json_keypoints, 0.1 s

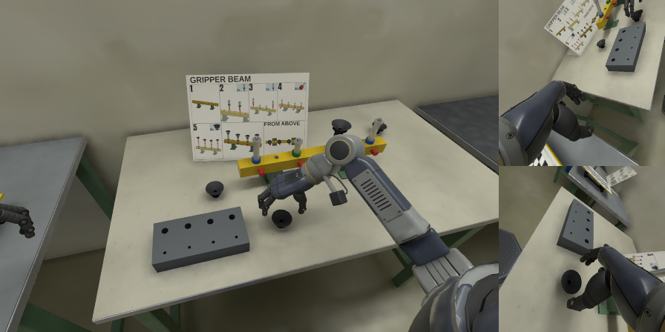R 456 -191 74, 0 0 -100, 25 97 0, 83, tips 14 -2 124, 23 96 125, 6 96 125, -10 40 66, -22 39 60. L 422 381 192, 0 0 -100, -77 64 0, 52, tips 15 -13 124, 24 -81 125, 6 -80 125, -10 -40 66, -21 -39 60. Base. Head -13 45. Camera 112 -17 617, 69 -16 -71, -23 -97 0
{"right": {"points": [455.4, -190.5, 193.8, 442.6, -240.9, 73.9, 468.5, -140.9, 73.6], "thumb": [14.4, -2.3, 124.2], "index": [23.5, 95.9, 125.4], "middle": [6.0, 96.4, 125.1], "ring": [-9.7, 40.1, 65.6], "little": [-21.5, 39.3, 59.6]}, "left": {"points": [422.5, 381.7, 312.1, 394.5, 404.6, 192.1, 449.8, 358.1, 192.1], "thumb": [15.0, -13.2, 124.2], "index": [24.2, -80.6, 125.3], "middle": [5.9, -80.3, 125.3], "ring": [-9.5, -40.3, 66.3], "little": [-21.5, -38.9, 59.7]}, "base": [0.0, 0.0, 0.000], "head": [-0.227, 0.784]}

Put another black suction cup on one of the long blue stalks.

{"right": {"points": [454.5, -189.8, 189.3, 441.6, -240.1, 69.4, 467.5, -139.8, 69.2], "thumb": [14.5, -2.2, 124.2], "index": [23.4, 95.9, 125.4], "middle": [6.7, 96.5, 124.8], "ring": [-9.7, 40.1, 65.8], "little": [-21.1, 39.3, 58.9]}, "left": {"points": [422.5, 381.3, 312.0, 394.6, 404.3, 192.0, 449.8, 357.9, 192.0], "thumb": [15.0, -13.6, 124.2], "index": [24.1, -81.3, 125.2], "little": [-21.3, -39.0, 59.8]}, "head": [-0.225, 0.784]}
